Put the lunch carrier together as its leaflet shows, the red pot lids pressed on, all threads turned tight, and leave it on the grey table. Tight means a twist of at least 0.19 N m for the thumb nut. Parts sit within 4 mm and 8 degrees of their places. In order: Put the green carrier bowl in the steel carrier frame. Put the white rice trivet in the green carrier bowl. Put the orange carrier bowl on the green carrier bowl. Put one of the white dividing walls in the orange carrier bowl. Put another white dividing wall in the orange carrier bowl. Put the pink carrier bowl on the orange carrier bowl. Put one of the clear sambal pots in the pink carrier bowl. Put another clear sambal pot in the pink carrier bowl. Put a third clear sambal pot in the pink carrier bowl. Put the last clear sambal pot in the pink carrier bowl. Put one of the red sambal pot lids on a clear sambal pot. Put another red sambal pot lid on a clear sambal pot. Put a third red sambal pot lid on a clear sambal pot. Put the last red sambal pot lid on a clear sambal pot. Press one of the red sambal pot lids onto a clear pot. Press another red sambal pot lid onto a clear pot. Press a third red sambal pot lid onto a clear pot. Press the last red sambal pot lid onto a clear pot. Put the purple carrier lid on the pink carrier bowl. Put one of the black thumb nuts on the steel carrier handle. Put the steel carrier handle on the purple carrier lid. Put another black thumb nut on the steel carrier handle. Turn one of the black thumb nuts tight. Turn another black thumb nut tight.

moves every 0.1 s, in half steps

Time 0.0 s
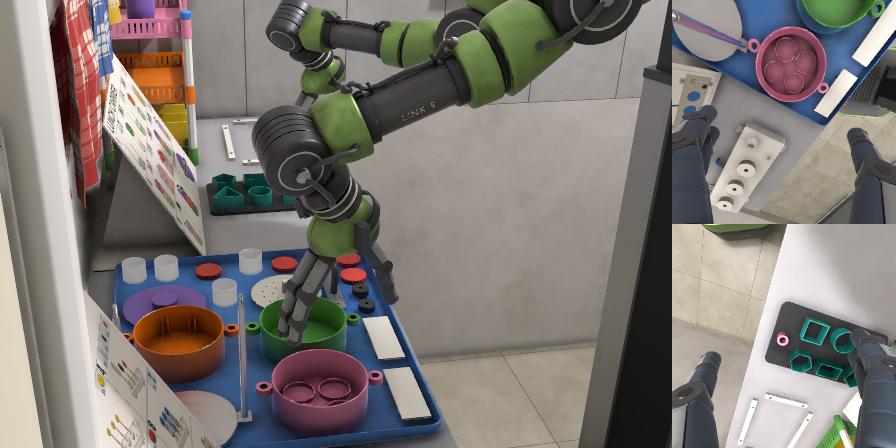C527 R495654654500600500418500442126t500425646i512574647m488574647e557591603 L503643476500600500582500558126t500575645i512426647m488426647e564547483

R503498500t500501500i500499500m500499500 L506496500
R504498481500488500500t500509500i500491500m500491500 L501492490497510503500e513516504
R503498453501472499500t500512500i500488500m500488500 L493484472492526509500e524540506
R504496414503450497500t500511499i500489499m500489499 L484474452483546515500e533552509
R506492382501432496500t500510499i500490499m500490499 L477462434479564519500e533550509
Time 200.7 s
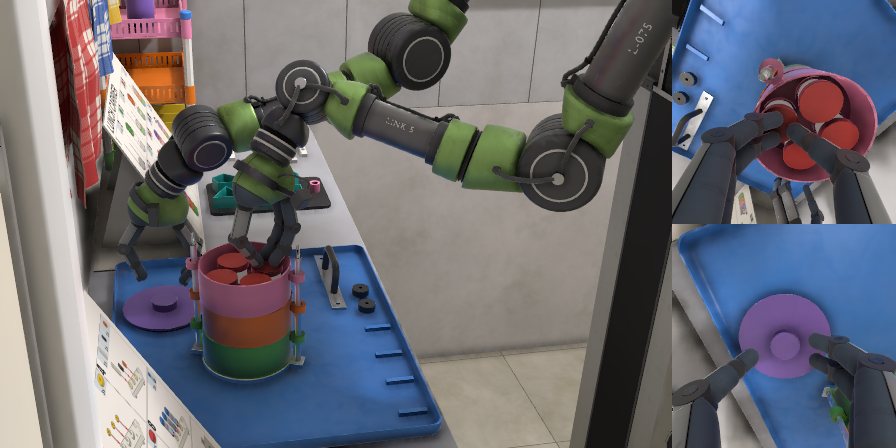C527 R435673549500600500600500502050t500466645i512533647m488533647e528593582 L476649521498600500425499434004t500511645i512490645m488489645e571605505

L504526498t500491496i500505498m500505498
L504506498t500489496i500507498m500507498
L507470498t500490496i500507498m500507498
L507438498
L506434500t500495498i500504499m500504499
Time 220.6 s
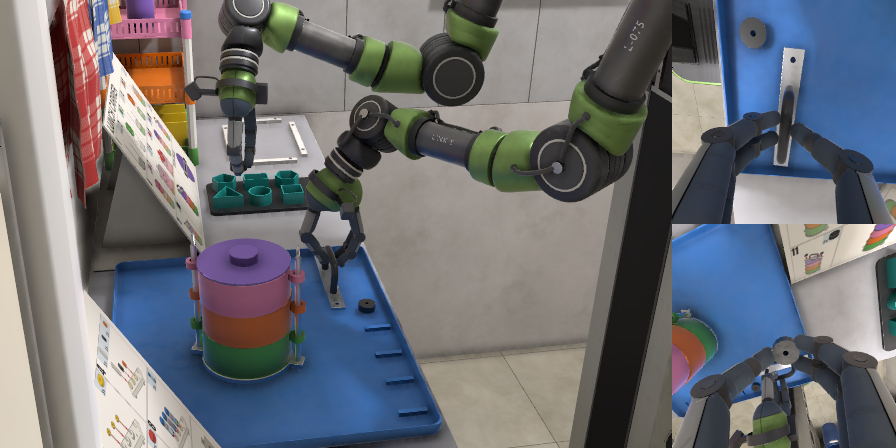C527 R463639580499600500507500600017t500483645i512518646m488515646e548605602 L501675569500600500402500481009t500515646i512489647m488488647e580606513

Lt500497499i500503499m500502499
Lt500492496i500507497m500505497
Lt500486494i500510496m500507496
L501496499m500508496
L501482499500498500500
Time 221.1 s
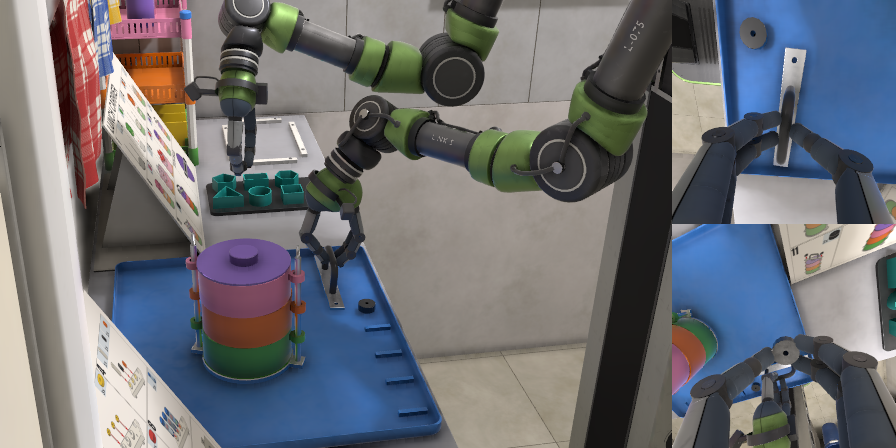C527 R463639580499600500507500600017t500483645i512518646m488515646e548605602 L501675569500600500402500481007t500513644i512489646m488489646e580606513

L501466496500494500500t500489496m500509497
L497440489501486499500
R501498496 L491418478501474499500i500510496
R499498483501498499500 L482394461503462497500
R497498465501494499500 L473380444503450497500
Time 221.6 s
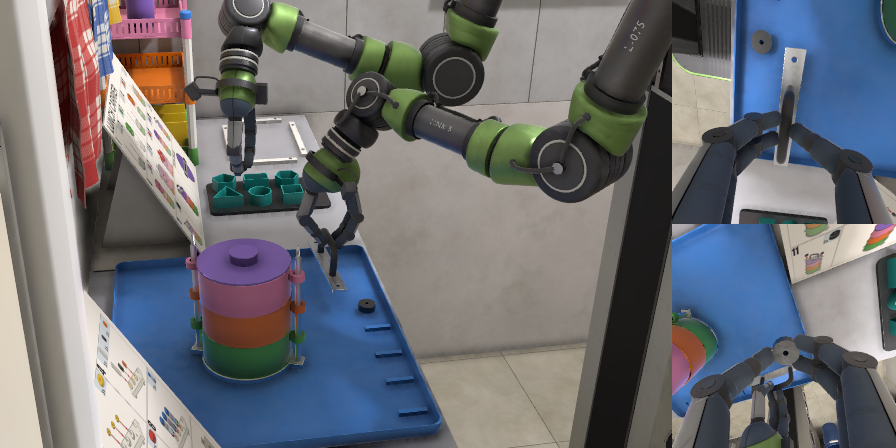C527 R462639580500600500507500600017t500483645i512518646m488515646e547605602 L499663566501600501405501470007t500513645i512489646m488489646e580606513

R494498445500490500500 L464378428503444497500
R491498434500488500500 L456380415503438497500
R491498434499488501500 L450388404501436496500
R494498439500490500500 L446392397503436494500
R496498458 L443400389503436494500
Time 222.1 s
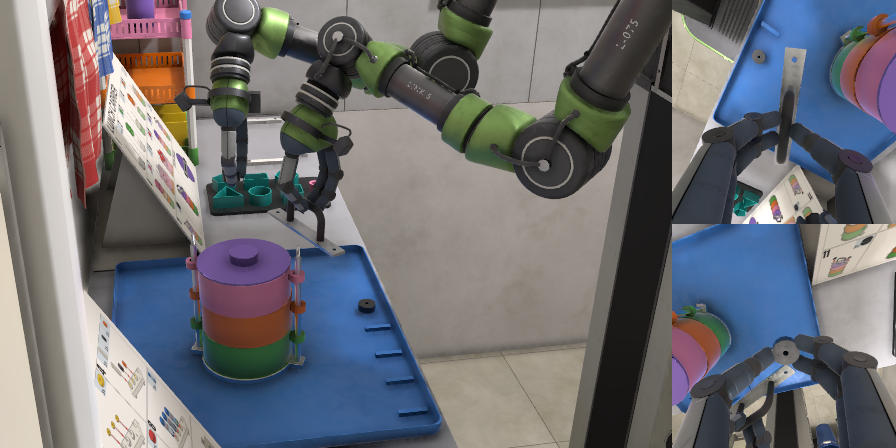C527 R461639569500600500500500600017t500483645i512518646m488515646e544604598 L490641551502600504424504435007t500513645i512489646m488489646e572604513

L440406386503436497500
L440416380501436496500
R503498497 L438428379501436496500
Ri500487495m500494498 L443448386501440496500
L447468398503448497500
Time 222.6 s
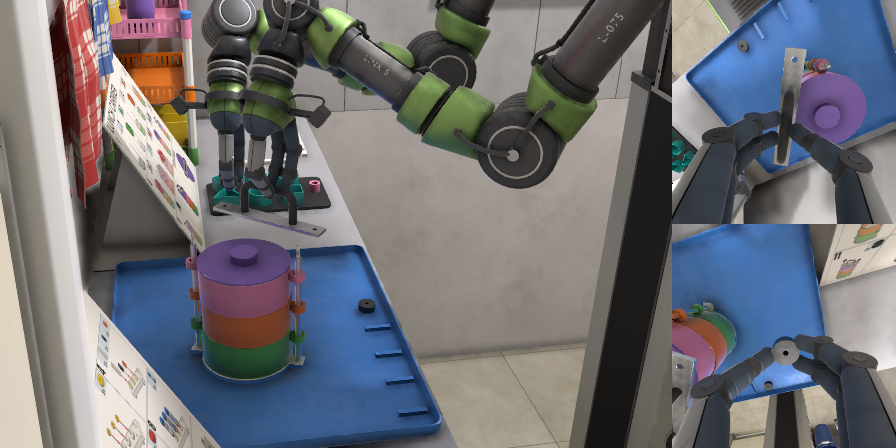C527 R460639566500600500498500600017t500483645i512518646m488515646e543603597 L478625528503600507459508409007t500513645i512489646m488489646e559600511

L459488421501458499500
L471502443501470499500
L485506467500482500500
hold
hold
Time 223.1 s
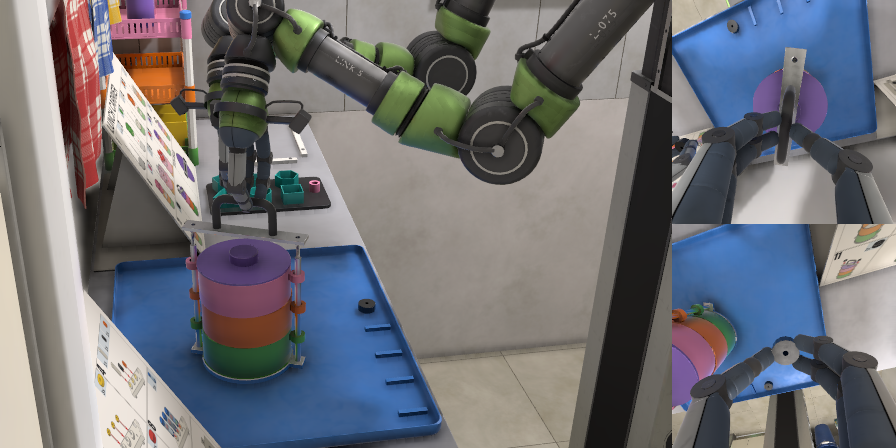C527 R460639566500600500498500600017t500483645i512518646m488515646e543603597 L472624517502600509478509403007t500513645i512489646m488489646e553597508

hold
hold
L503500500
L503502500499498501500
L504504501500496503500
L504506501
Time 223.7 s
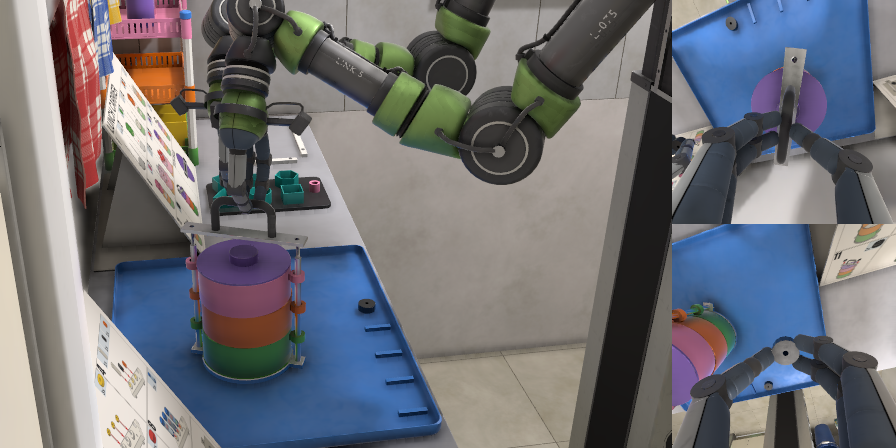C527 R460639566500600500498500600017t500483645i512518646m488515646e543603597 L472625517501600508480508402007t500513645i512489646m488489646e553597508

L504508501
L503510500
L504510498
L504510498
hold
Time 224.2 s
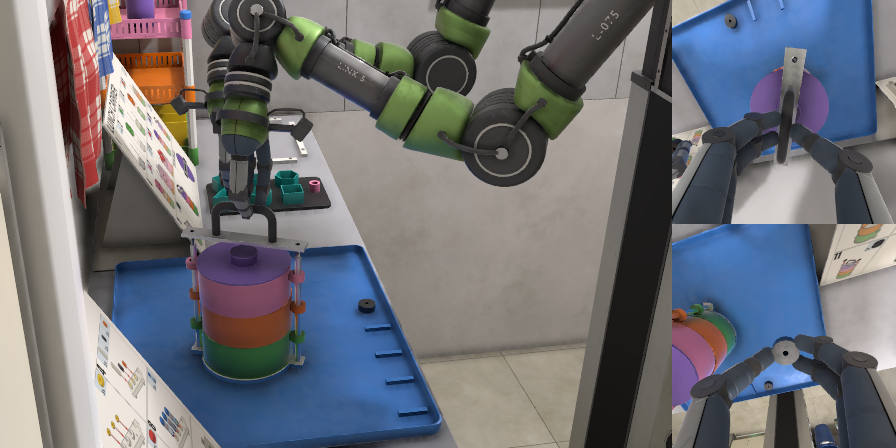C527 R460639566500600500498500600017t500483645i512518646m488515646e543603597 L472627517501600509480509402007t500513645i512489646m488489646e554598507

hold
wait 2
L501504499
L501508499
L501514499
L503516500
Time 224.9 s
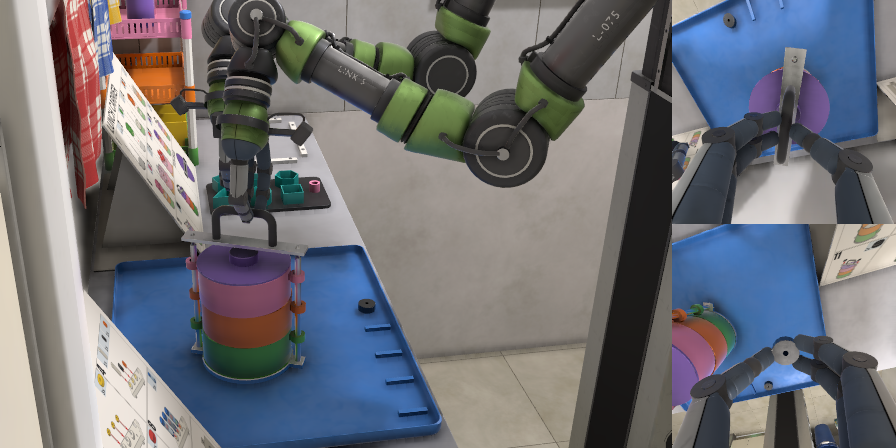C527 R460639566500600500498500600017t500483645i512518646m488515646e543603597 L472629517501600509480509402007t500513645i512489646m488489646e555598507

L503516500
L503512500m500510496
hold
hold
L503502500
hold
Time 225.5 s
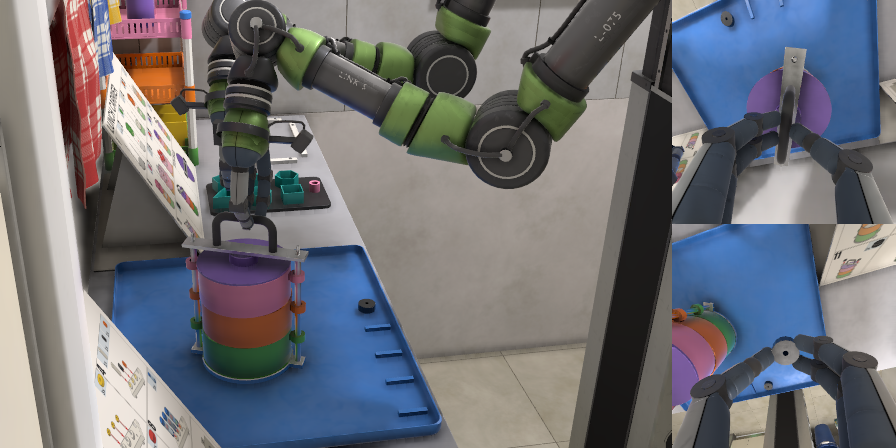C527 R460639566500600500498500600017t500483645i512518646m488515646e543603597 L472631517501600509480509402009t500515645i512489647m488489647e555598507

hold
Lt500495498i500505498m500505498
L501500499t500500501i500500501m500501500
L501498499t500501500i500498500m500498500
L503496500t500502500i500497500m500497500
L506482500502498504500t500503499i500496499m500496499
L509468503502498507500t500508500i500491500m500491500
L522458512506496514500t500508500i500490500m500490500
L536460523508494518500
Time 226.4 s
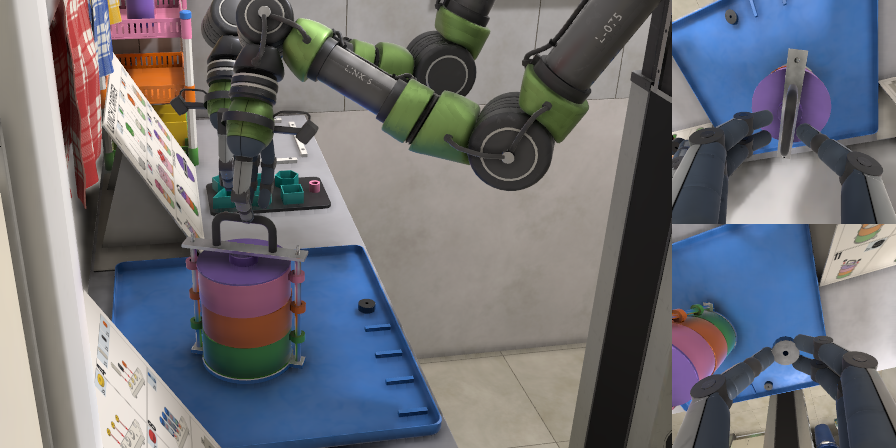C527 R460639566500600500498500600017t500483645i512518646m488515646e543603597 L473627517497600510481509402024t500521645i512480647m488480646e556599507

L559480539509492522500
L577506550512490522500
L590540562510490515500
L594568566507490507500
L594590569504490498500
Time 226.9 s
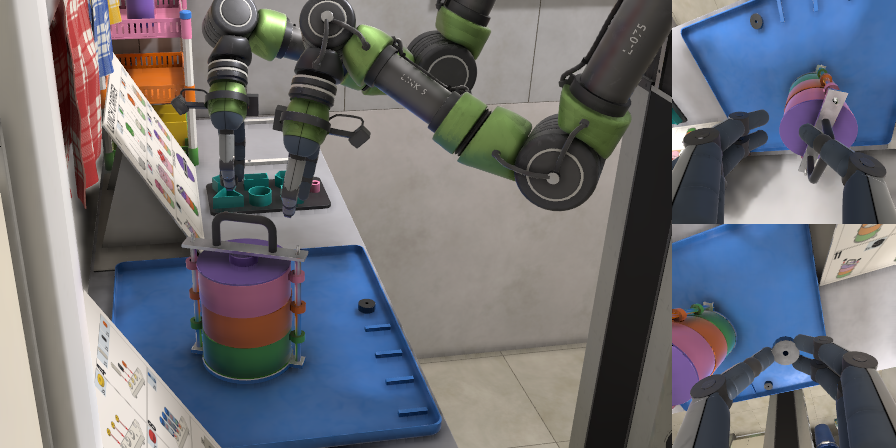C527 R460639566500600500498500600017t500483645i512518646m488515646e543603597 L488631529484598515486513402030t500524645i512477647m488476646e572605506

R501496496 L591604566501490493500
R498482482499496501500 L588612564498490490500
R494464459500492503500 L585618561495490487500
R489448430500486503500 L581620560491490486500
R487442403500484503500 L577622556488490486500
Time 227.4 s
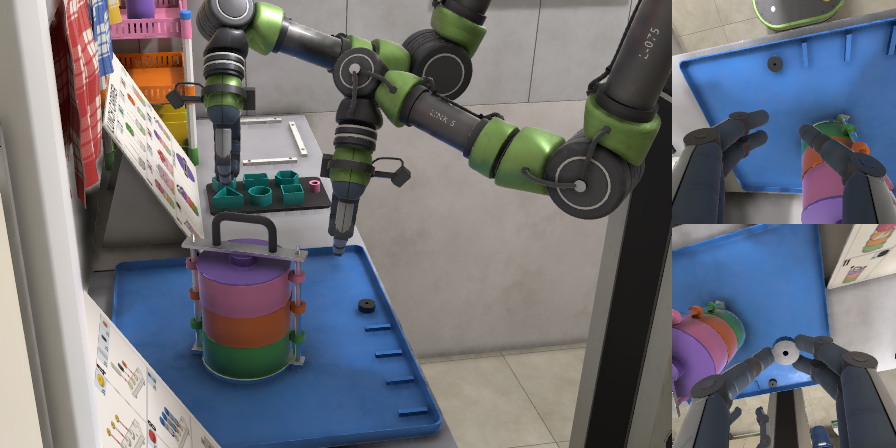C527 R459634559499600500494500600017t500483645i512518646m488515646e541602596 L505654542490599512494511401030t500524645i512477647m488476646e583608505

R483448380500482503500 L567622549484490485500
R480458363500480503500 L555618541484490485500
R478478356500480503500 L542602531485490486500
R480494358500480503500 L529584522488492489500
R483514375499482504500 L519554512491496492500
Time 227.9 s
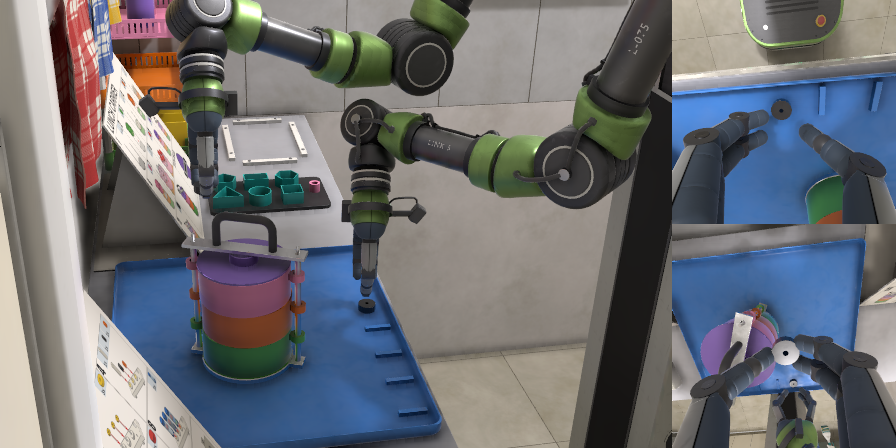C527 R455628533498600501481499598017t500483645i512518646m488515646e531595584 L514675549499600501501501400030t500524645i512477647m488476646e581607510

R487528397499484504500 L510528504496498496500
R491536428499488504500
R496534455
R499526477
L501498501
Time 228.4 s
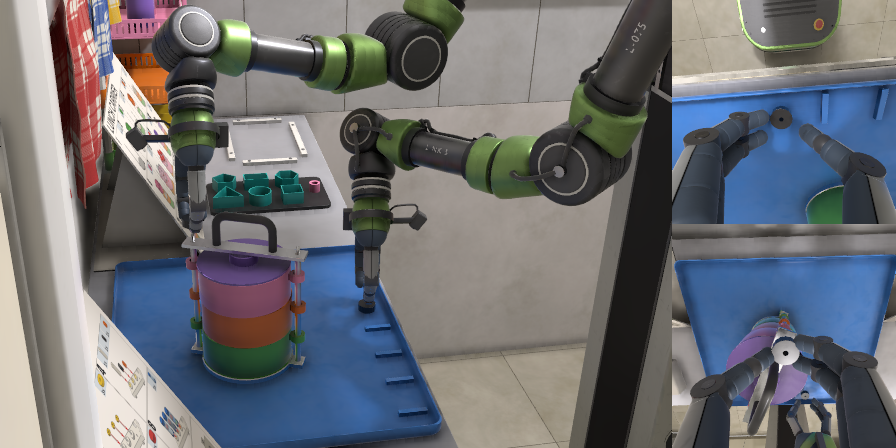C527 R453634521496600500474499597017t500483645i512518646m488515646e527591577 L515677549500600500502500400030t500524645i512477647m488476646e579606512

hold
R503500500
hold
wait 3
R503500500501498501500 L503510500
R501502501 L501522501
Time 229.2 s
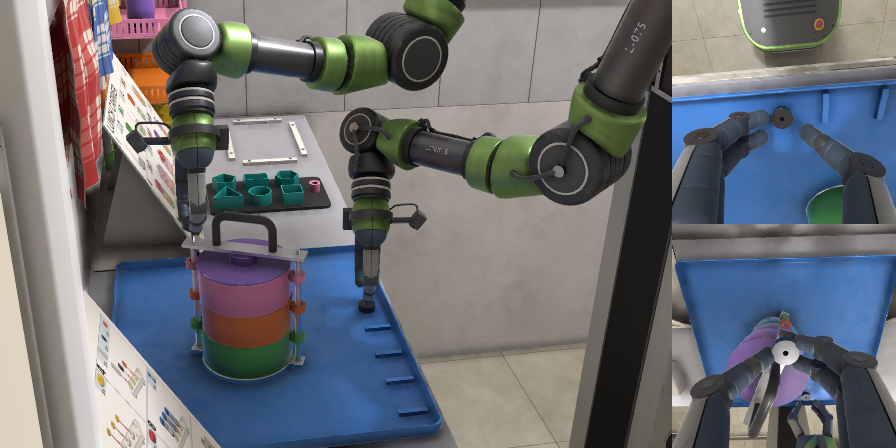C527 R453635521495600500474499597017t500483645i512518646m488515646e527591577 L515677549500600500502500400030t500524645i512477647m488476646e579606512

R501506501503498500500 L500532500
R501508501 L500536500
R500510500 L501532499
R501510499501500501500 L503524500
L503514500
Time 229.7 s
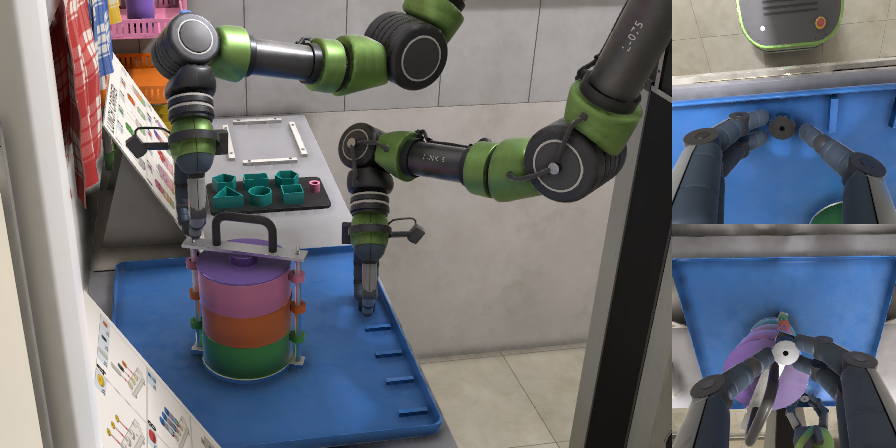C527 R453637521496600501474498596017t500483645i512518646m488515646e527591577 L514684549500600500502500400030t500524645i512477647m488476646e578606513

hold
hold
hold
hold
Lt500496500i500505500m500508500
Lm500510500
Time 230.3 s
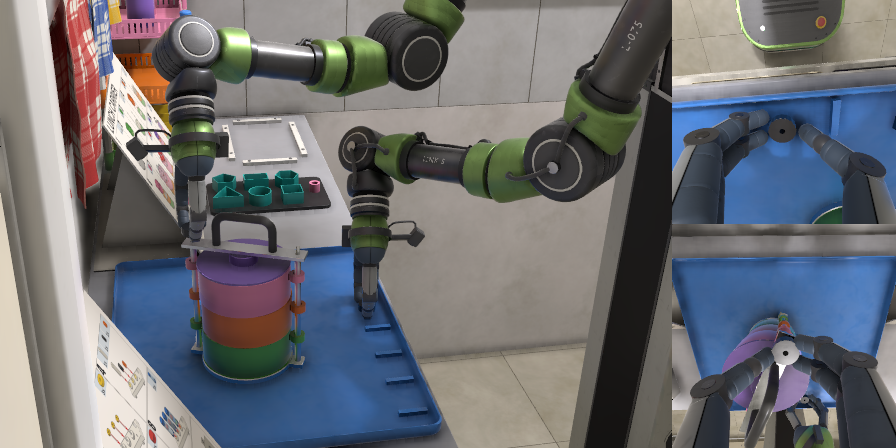C527 R453637521495600502474497596017t500483645i512518646m488515646e527591577 L514685549500600500501500400029t500523645i512477647m488478646e578606513

Li500505500m500504500
Lt500496500i500505500m500504500
Li500505500
Lt500499500i500502500m500501500
Lt500494498i500505498m500504498
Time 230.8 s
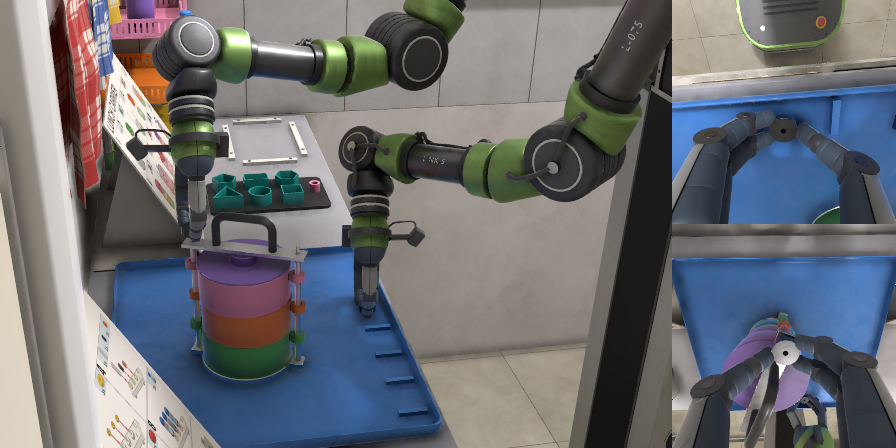C527 R453637521495600502474497596017t500483645i512518646m488515646e527591577 L514685549500600500501500400019t500520645i512482647m488484647e578606513

Lt500489496i500508497m500508497
L503492497t500488495i500509496m500509497
L503476491t500488495i500510496m500509497
Rt500510497i500486495m500495499 L501454476500504500500t500489496i500511496
L499432455500510500500
